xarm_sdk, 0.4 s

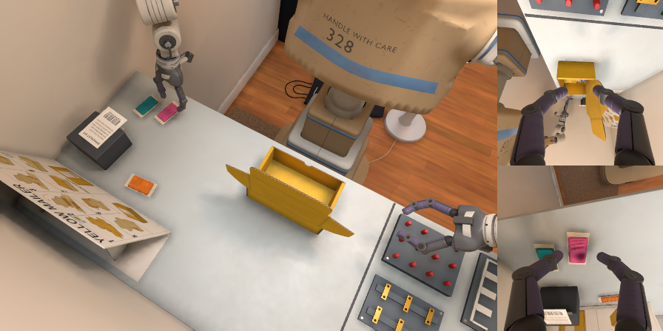R 317 -450 52, 20 -5 -98, 22 98 0, 53, tips 0 -35 146, 0 35 147. L 377 251 173, 8 -67 -74, 99 12 -1, 40, tips 0 29 146, 0 -28 147. Base. Camera 704 33 873, -36 -20 -91, -50 87 1
right.set_servo_cartesian([317.0, -450.3, 51.8, -179.8, 11.8, 167.5])
right.set_gripper_position(359)
right.move_thumb(0.0, -35.3, 146.2)
right.move_index(0.0, 34.6, 146.6)
left.set_servo_cartesian([376.9, 251.0, 173.1, -179.3, 42.6, 97.5])
left.set_gripper_position(267)
left.move_thumb(0.0, 28.6, 146.3)
left.move_index(0.0, -27.6, 146.8)
base.move(0.0, 0.0, 0.0)

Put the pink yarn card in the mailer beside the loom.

right.set_servo_cartesian([318.2, -451.1, 17.2, -179.8, 11.8, 167.1])
right.set_gripper_position(361)
right.move_thumb(0.0, -35.5, 146.3)
right.move_index(0.0, 34.9, 146.6)
left.set_servo_cartesian([377.5, 250.8, 172.9, -179.2, 42.6, 97.6])
left.set_gripper_position(271)
left.move_thumb(0.0, 28.5, 146.3)
left.move_index(0.0, -28.0, 146.9)
base.move(0.1, 0.0, 0.0)
